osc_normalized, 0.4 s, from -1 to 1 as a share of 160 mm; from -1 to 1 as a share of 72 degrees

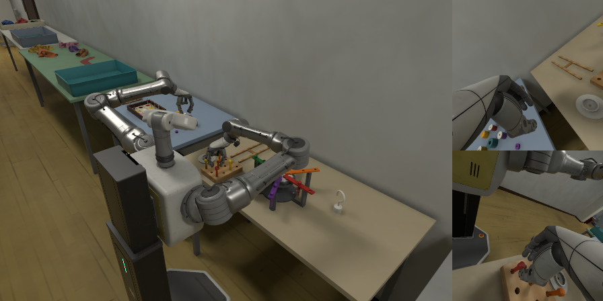R 403 157 105, 0 0 -100, -70 71 0, 25, tips 15 31 135, 25 72 136, 7 72 135, -11 43 71. L 472 522 247, 0 0 -100, -100 4 0, 28, tips 15 -28 134, 26 -73 136, 7 -73 135, -11 -43 71. Base. Camera -362 -841 952, 54 66 -52, 77 -64 -1

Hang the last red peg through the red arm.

[-0.004, 0.000, -0.098, 0.000, 0.000, 0.000, 0.80, 0.003, 0.026, -0.003, 0.000, -0.027, 0.001, 0.000, -0.029, -0.002, 0.000, 0.000, 0.000, 0.000, 0.000, 0.000, 0.000, 0.000, 0.000, 0.45, 0.000, 0.000, 0.000, 0.000, 0.000, 0.000, 0.000, 0.000, 0.000, 0.000, 0.000, 0.000, 0.000, 0.000, 0.000]
